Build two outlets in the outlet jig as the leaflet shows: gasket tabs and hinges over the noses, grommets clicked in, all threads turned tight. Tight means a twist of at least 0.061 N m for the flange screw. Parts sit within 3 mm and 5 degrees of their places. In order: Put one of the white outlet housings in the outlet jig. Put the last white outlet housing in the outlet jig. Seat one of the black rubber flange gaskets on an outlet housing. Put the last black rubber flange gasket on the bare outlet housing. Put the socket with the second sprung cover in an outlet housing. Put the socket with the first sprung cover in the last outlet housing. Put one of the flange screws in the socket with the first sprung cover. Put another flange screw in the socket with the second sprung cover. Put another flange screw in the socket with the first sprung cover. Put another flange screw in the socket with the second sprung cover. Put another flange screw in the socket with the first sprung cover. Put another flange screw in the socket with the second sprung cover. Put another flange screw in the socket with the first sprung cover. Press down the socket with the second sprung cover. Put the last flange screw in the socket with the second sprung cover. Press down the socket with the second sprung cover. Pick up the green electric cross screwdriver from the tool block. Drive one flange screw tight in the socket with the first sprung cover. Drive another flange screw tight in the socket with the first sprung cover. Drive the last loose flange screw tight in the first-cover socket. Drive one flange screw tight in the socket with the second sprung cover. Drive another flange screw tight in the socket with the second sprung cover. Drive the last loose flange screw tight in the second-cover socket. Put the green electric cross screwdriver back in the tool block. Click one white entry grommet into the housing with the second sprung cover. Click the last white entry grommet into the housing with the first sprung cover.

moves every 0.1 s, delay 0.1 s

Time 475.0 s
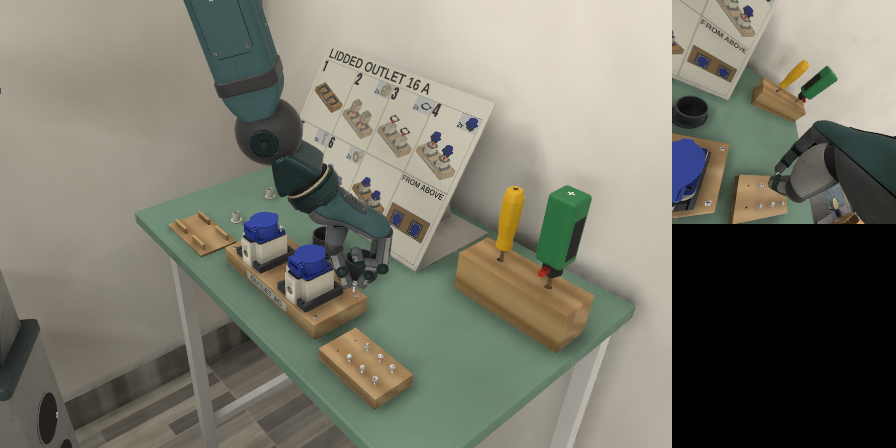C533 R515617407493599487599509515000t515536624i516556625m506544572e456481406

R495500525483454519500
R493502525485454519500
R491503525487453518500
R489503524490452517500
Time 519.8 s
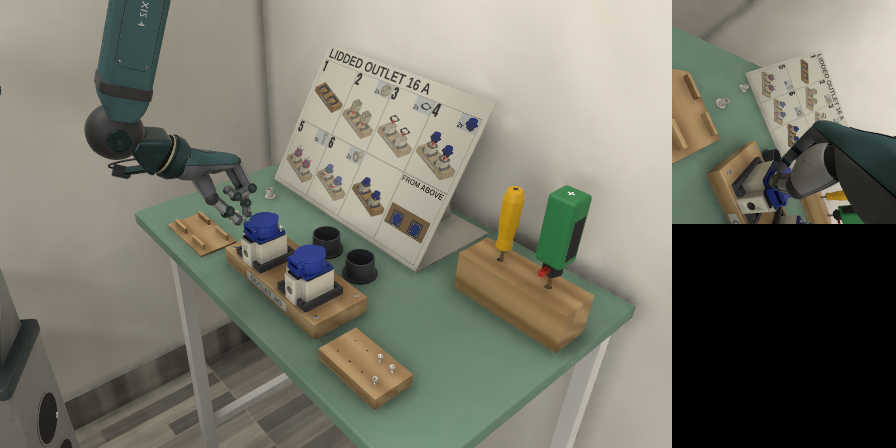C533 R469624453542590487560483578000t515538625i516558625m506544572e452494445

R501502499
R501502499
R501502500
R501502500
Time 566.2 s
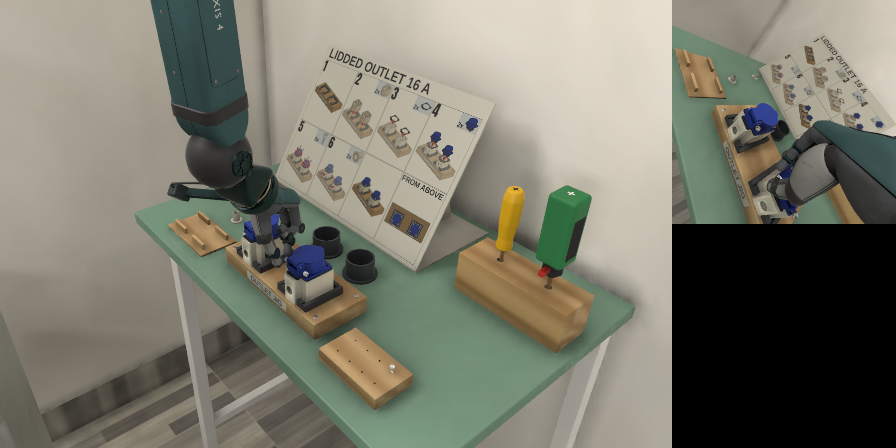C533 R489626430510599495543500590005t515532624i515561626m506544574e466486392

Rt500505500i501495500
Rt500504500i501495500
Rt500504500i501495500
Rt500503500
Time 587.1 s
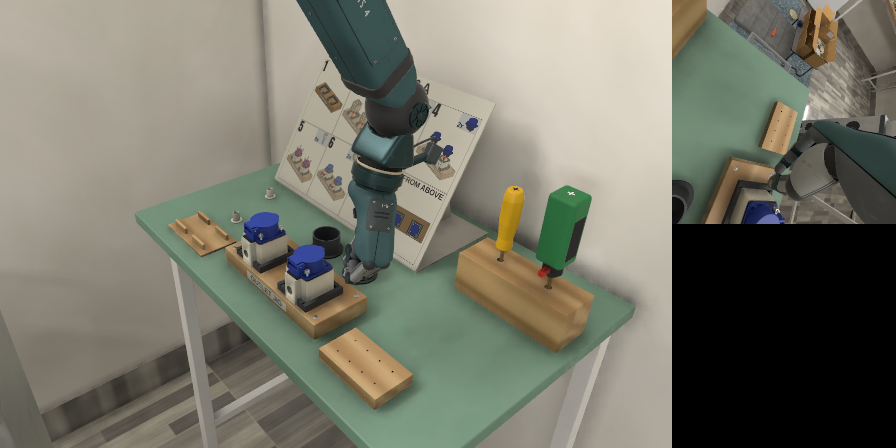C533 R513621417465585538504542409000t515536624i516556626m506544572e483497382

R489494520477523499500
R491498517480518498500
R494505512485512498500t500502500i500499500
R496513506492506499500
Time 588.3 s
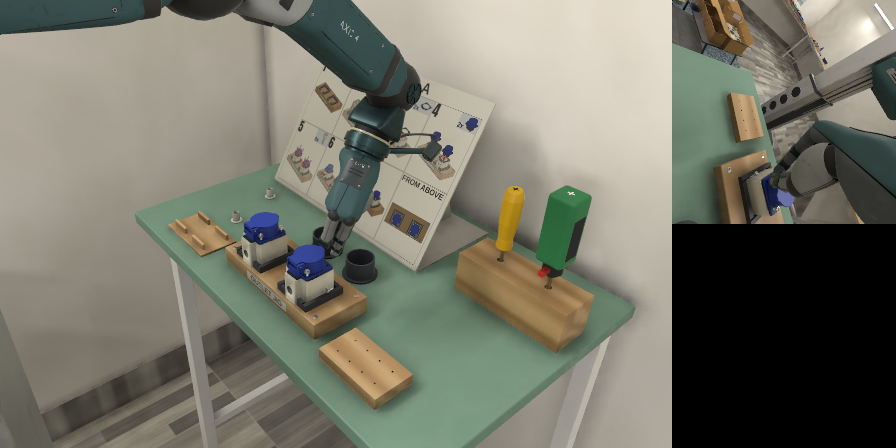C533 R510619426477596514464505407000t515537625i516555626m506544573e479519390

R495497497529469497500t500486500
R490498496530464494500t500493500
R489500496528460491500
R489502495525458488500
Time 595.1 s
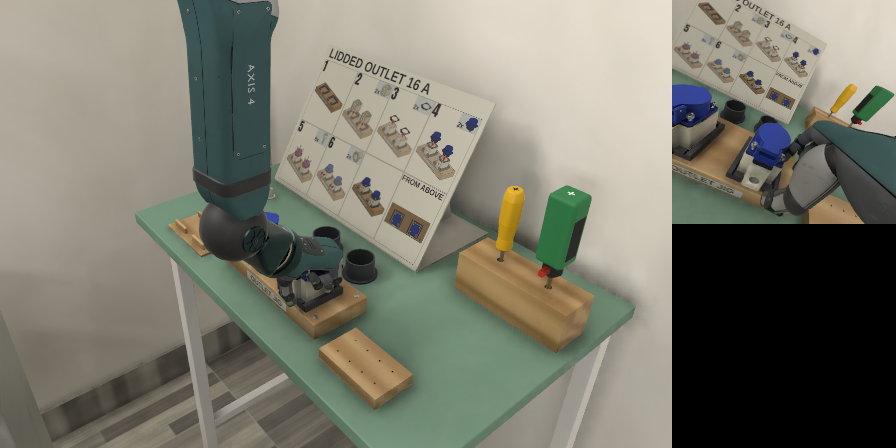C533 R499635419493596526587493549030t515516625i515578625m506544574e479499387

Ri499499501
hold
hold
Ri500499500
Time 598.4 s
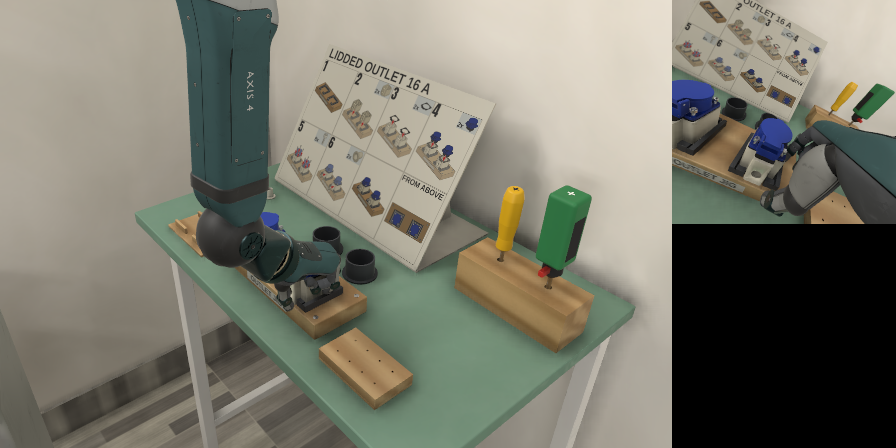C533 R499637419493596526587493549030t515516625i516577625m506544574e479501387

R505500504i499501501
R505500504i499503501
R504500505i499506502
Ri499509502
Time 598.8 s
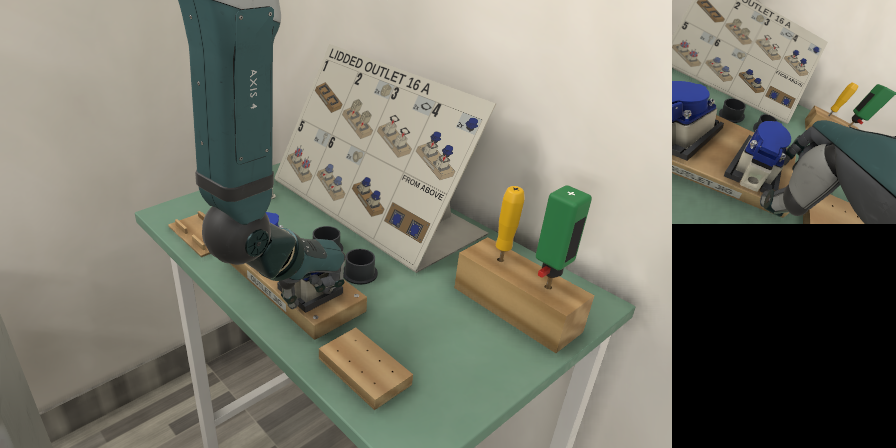C533 R500636419493596526587493549026t515516625i515571624m506544574e479500387

R502501503i499512502
Ri500514501
Ri500516501
Ri500517500
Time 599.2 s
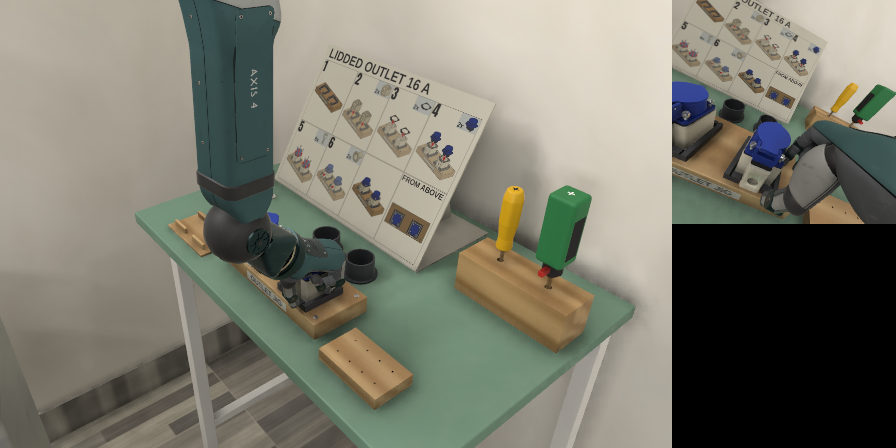C533 R500636420493596526587493549026t515516625i515570625m506544574e479500387

Ri499519500
Ri499520500
Ri499521500
Ri499521500
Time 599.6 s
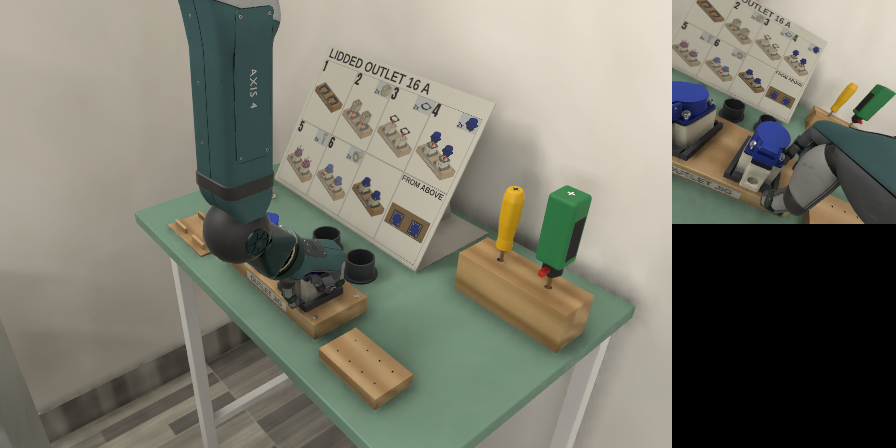C533 R500636419493596526587493549027t515516625i516571625m506544574e479500387

Ri499522500
Ri499523500
R502501504i499524500
R499501501i499525500
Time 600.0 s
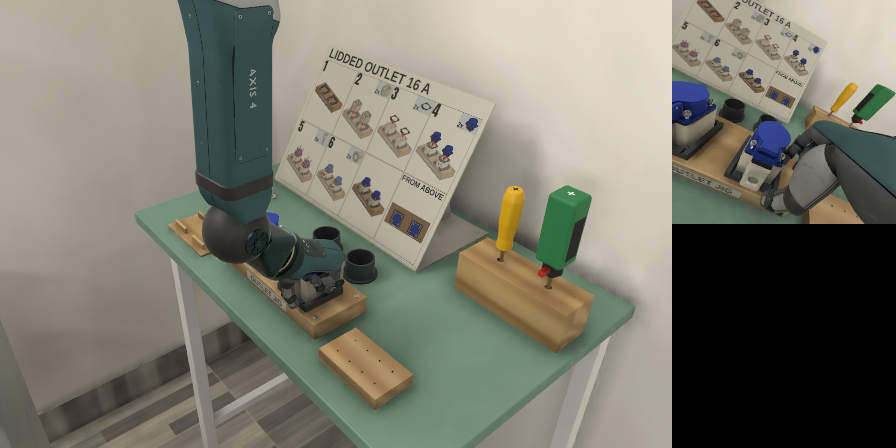C533 R500636419493596526587493549027t515516625i515572625m506544574e479500387

R496500498501500500500i499525499
R495499498504504502500i500523498
R493498495507508504500i500492500
R497495496506507503500i500483501
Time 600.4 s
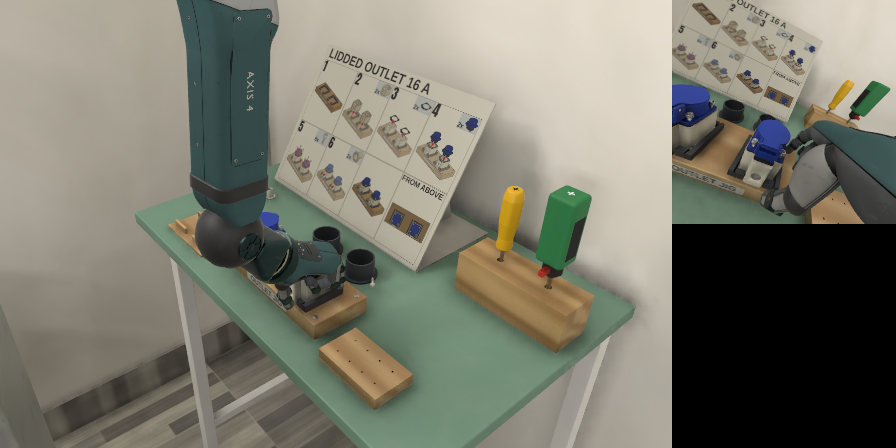C533 R498636418492595530589493545040t515516625i515597624m506544574e479500387

R503495500i500483501
R509497506
R513499510i501496500
R511502510500500500500
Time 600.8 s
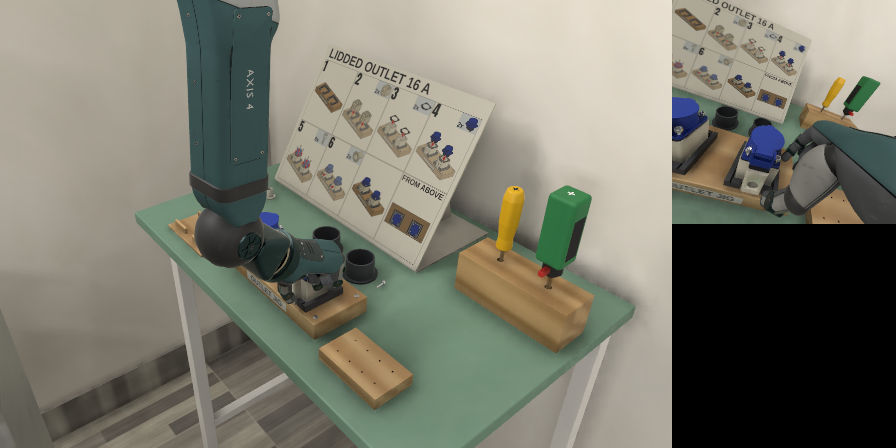C533 R500634419492594534591493541031t515516625i515579625m506544574e479500387

R506504507i500499500
R502504504
R500504502
hold
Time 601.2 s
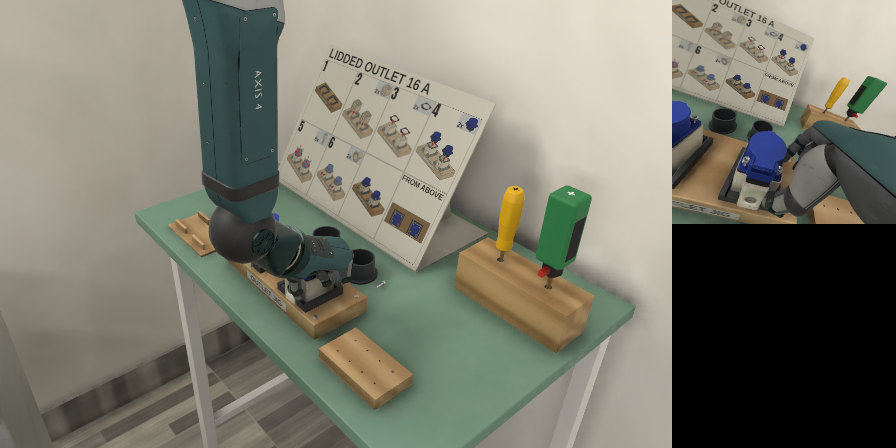C533 R502635422492594534591493541031t513515624i515578625m506544574e479501387

Rt503501500
hold
Rt504502500
Rt505502500
R499502499
R497503497t506502500
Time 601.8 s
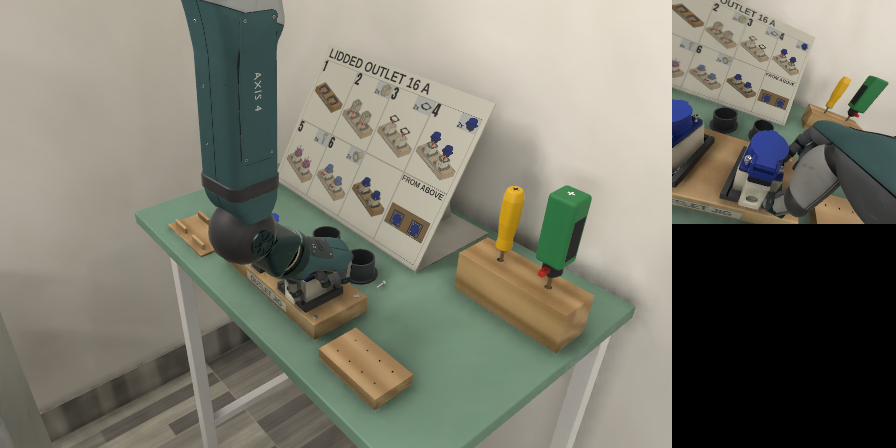C533 R502636422492594533591494541031t513515624i515578625m506544574e479501387

R496503496t506501500
R495502496t506499500
R494502495500500500500
R494502495t505494501
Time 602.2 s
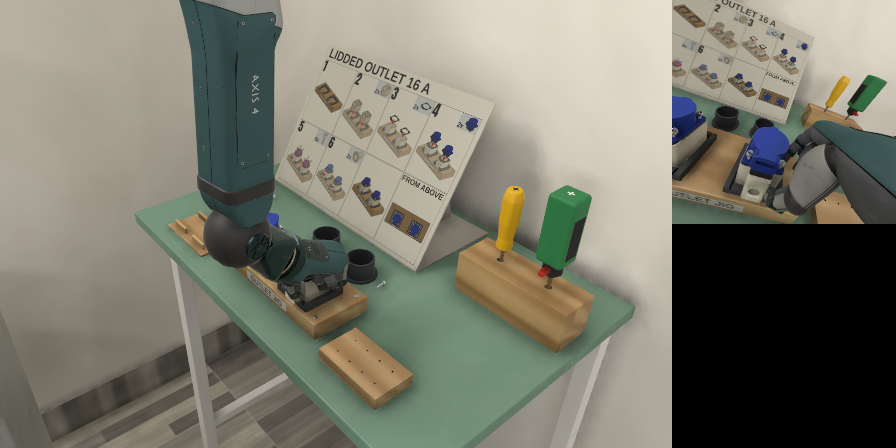C533 R501636421492594534591493541025t514521623i515578625m506544574e479502387

R496501496t505493501
hold
Rt497499500
R500500500t496501500
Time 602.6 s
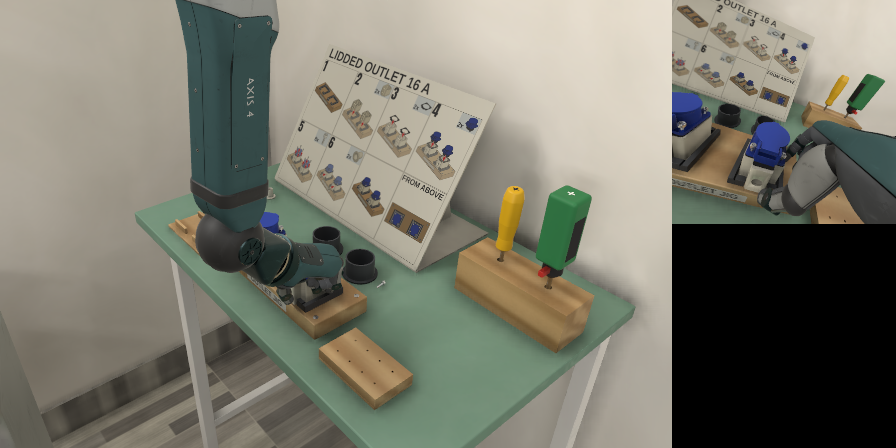C533 R499636420492594534591493541031t520515624i515578625m506544574e479502387

R500499500t496505500i500495500
R503489496499500499500t498505500
R506478492499500498500t499505500i500495500
R506467495499500499500t499504500i500495500
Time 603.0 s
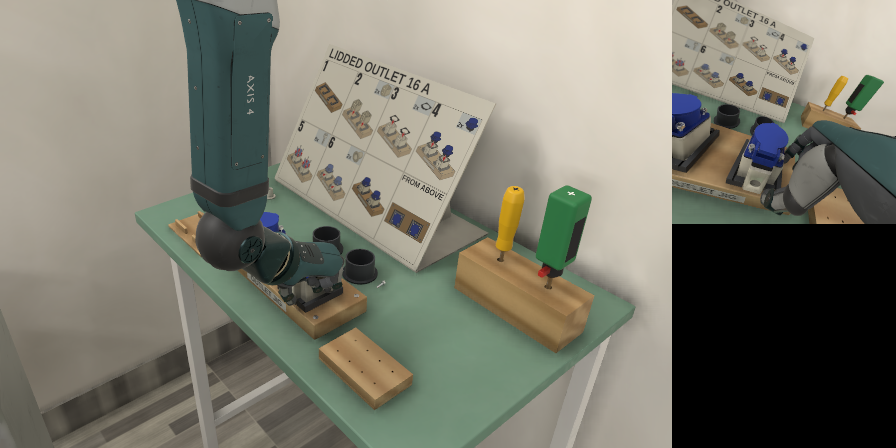C533 R500635419492594533591493541026t516518624i515575625m506544574e479500387

R506461502498499500500t500504500i500495500
R514466512496497499500t500504500i500495500
R525476522494495499500t500504500i500495500
R531487528492493499500t500504500i500495500
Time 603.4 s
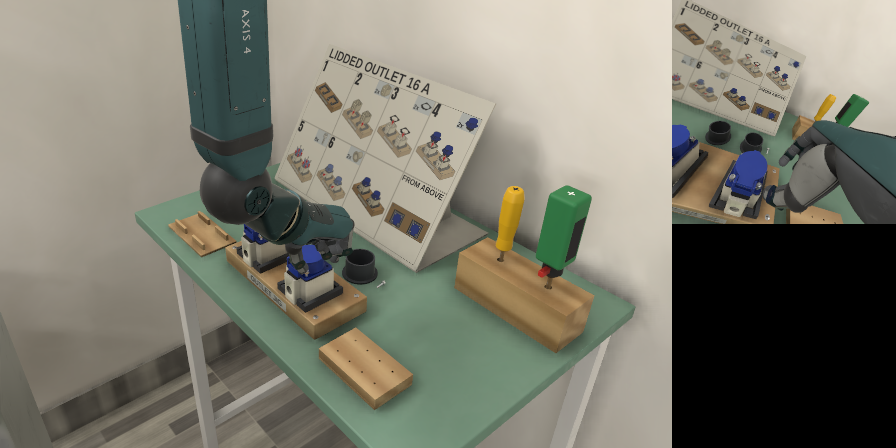C533 R504620420493595530590493543019t515523624i515569625m506544574e477485382

R533494530492492498500t500504500i500495500
R534499530492492498500t500504500i500495500
R534504530492492499500t500505500i500495500
R530514526493493499500t500505500i501495500
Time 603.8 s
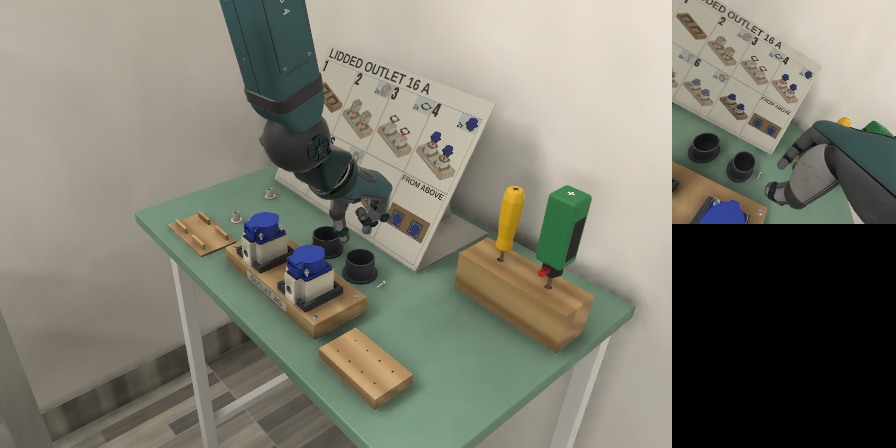C533 R518616433493598517584496554011t515527624i515564625m506544574e477484382

R525524521495494499500t500505500i501495500
R515533513497496499500t500505500i501495500
R505538505t499505500i500495500
R499536501t499505500i500495500
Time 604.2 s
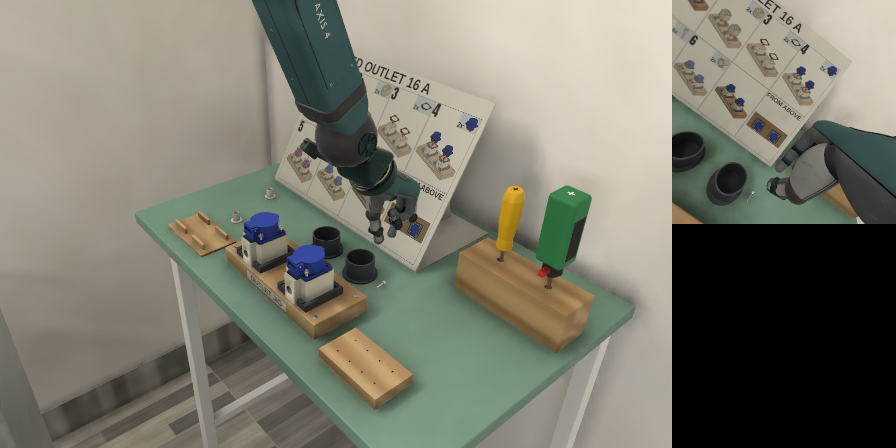C533 R528626442493599508579501561003t515533624i516558626m506544574e480498385

R497532502t500505500i501495500
R497525503501499499500t500505500i500496500
R497518503t500505500i500497499
R498510501t500503499i500495499
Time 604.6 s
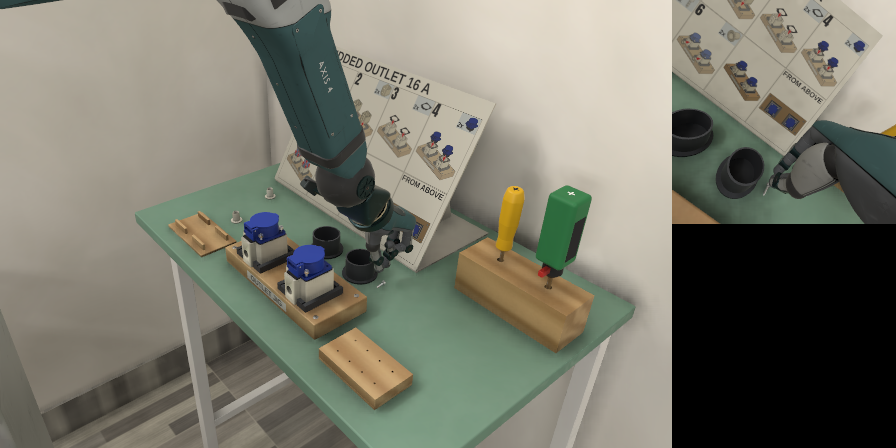C533 R527640443493599508578500562000t515539625i517553626m506544574e481511387

R499504500500500500500t502515494i503484494m500500498
R500500500t501510496i502488496m500500497
Rt500503499i500495499m500500497
R500500500i499497499m500500497
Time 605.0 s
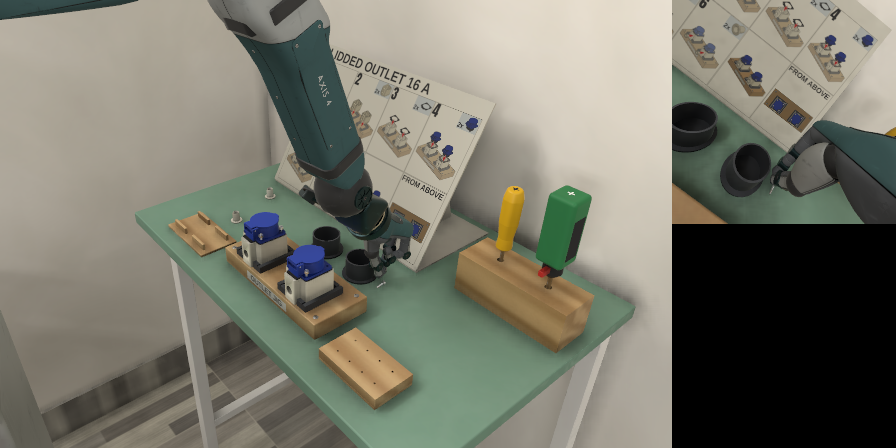C533 R527643444493599508578500562000t515541624i518550625m506544573e481514388

R500503501500499498500i500498499m500500497
R500506501501497496500t501504499
R499506501i501499500
R499505501500499499500t500503499i500501500m500500501
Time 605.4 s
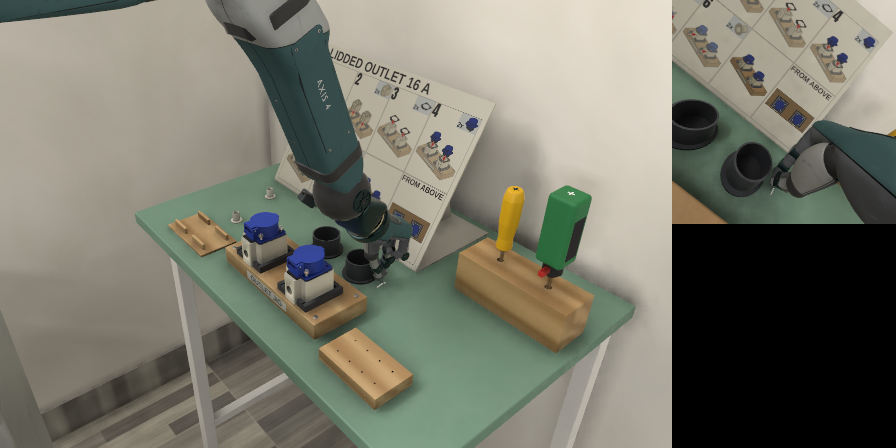C533 R527644444496600509577497564000t514539625i517549625m506544569e481515388

R500503501m500500503
R501502500t500504498i500499499m500500502
R502501497502503501500t500503499i500501500
R503500494504506502500t501504499i500501500m500500501
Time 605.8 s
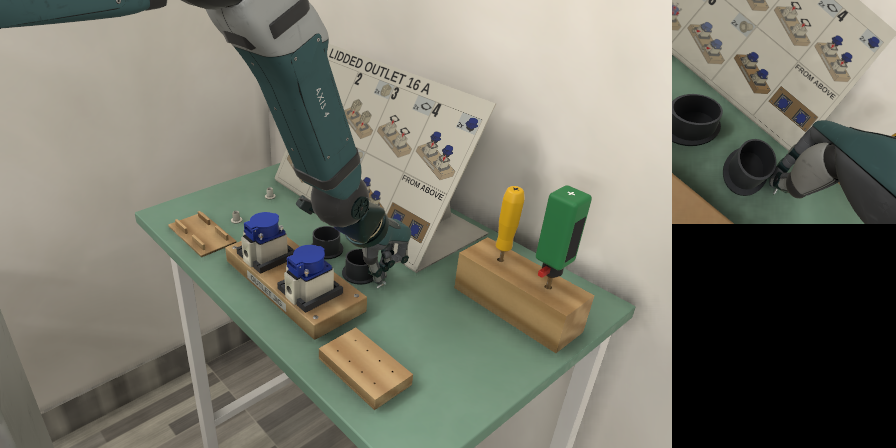C533 R527646444497600509576497565000t514538625i517549625m506544571e481517388

R503500493504508503500i500501500
R503500493504508503500
R504500493505508503500
R504500493505508503500t500503499
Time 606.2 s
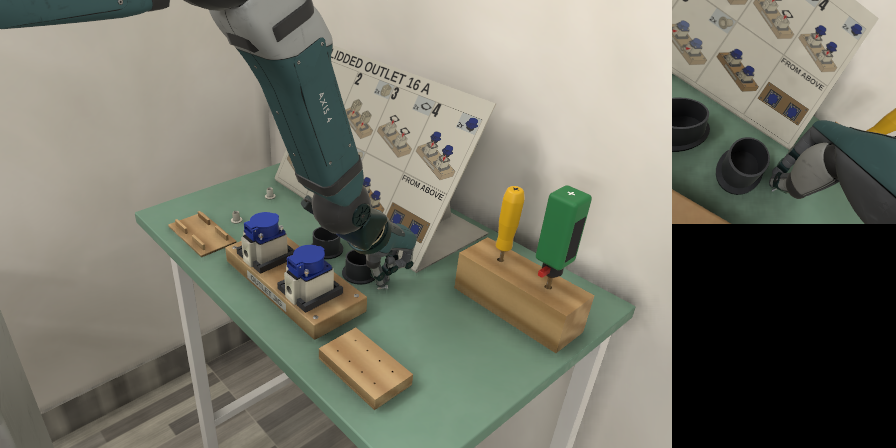C533 R528646442494599515583496556000t514538625i517549625m506544572e482517387

R503501493505508503500
R503501493505508502500i500502500
R502500492505507502500
R502500492505508502500
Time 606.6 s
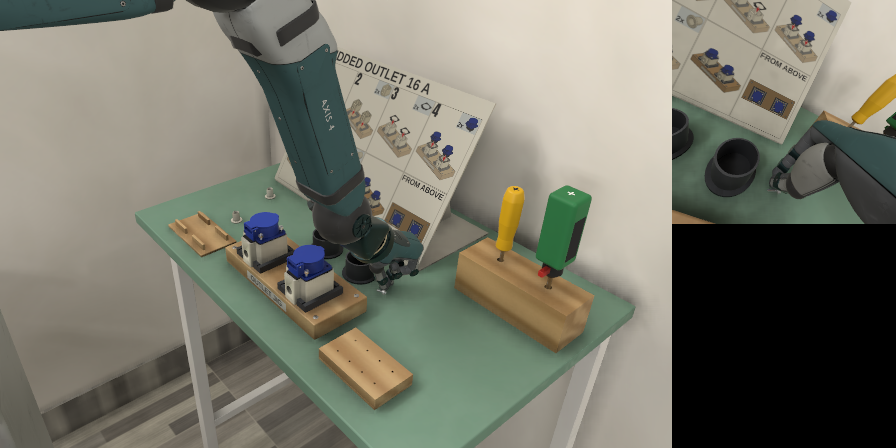C533 R530646439492597523589496545000t514538625i517549625m506544572e484517385

R503500493506508502500
R502501493505507502500
R501501495503505502500
Rm500500499
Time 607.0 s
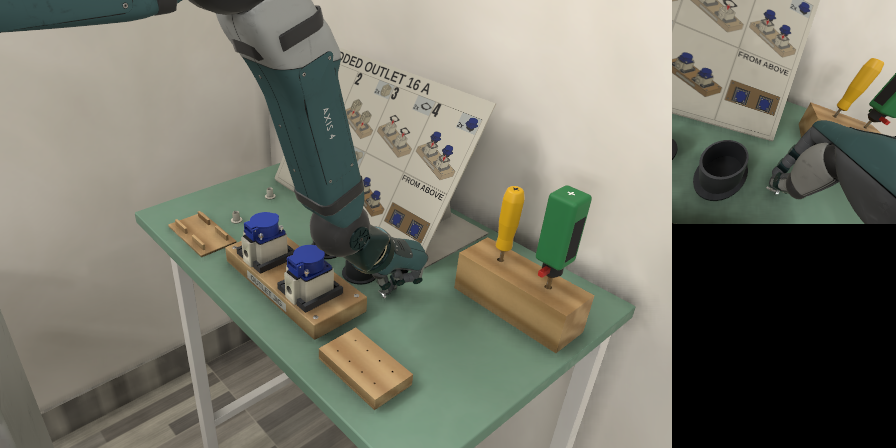C533 R531646436492594532594496534000t514538625i518549625m506544572e485517384

hold
hold
hold
Ri500502500
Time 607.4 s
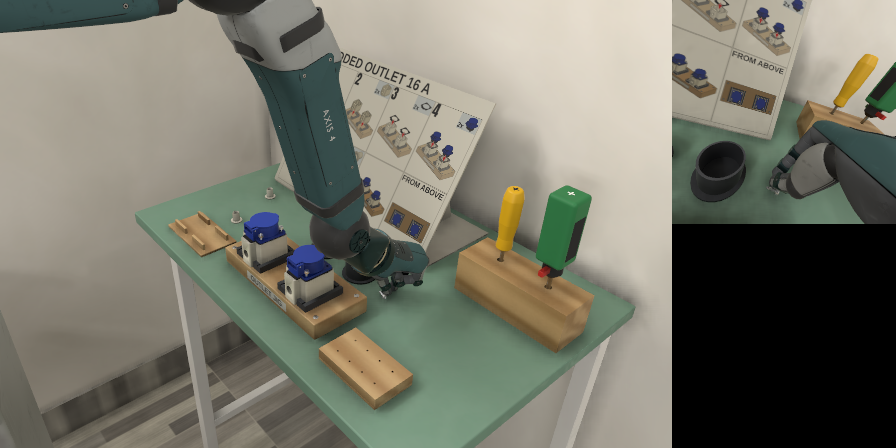C533 R531646436492594533595497532000t514538624i518549625m506544571e485517384

hold
hold
Ri500502500
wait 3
Rt500503498
hold
hold
Rt500504499i500501500m500500499
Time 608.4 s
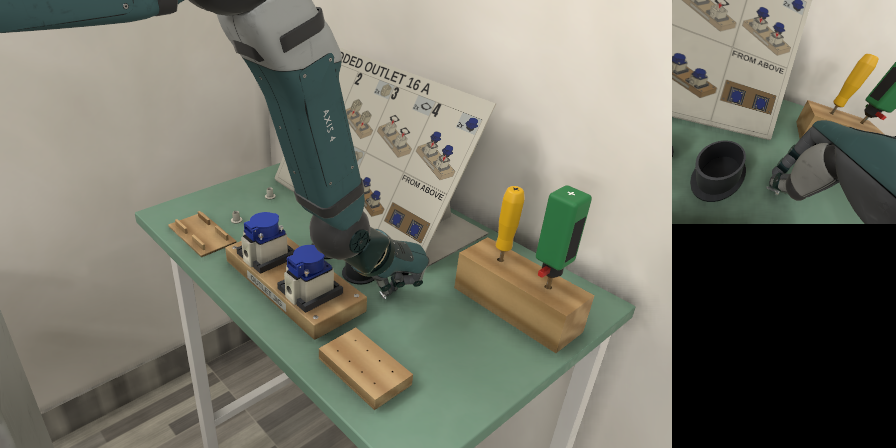C533 R531646436492594533595497532000t514538624i518549625m506544571e485517384

Rm500500498
hold
R501493498498498499500t500502499i500503500
R502481494494494497500t500494500i499512502m500500502
